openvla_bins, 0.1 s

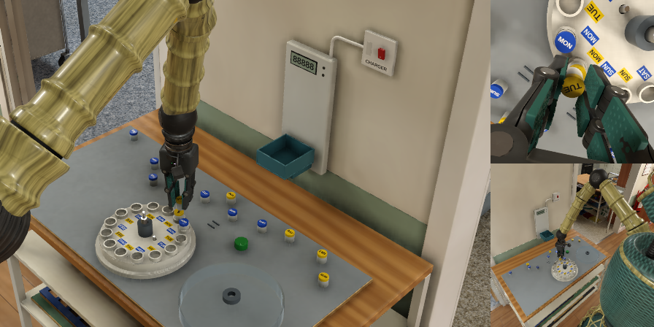R -156 80 1808, -2 81 59, -96 -17 20, 21. Base. Camera 1243, 2 -81 -58

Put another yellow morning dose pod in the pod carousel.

129 138 117 128 131 129 37 128 128 128
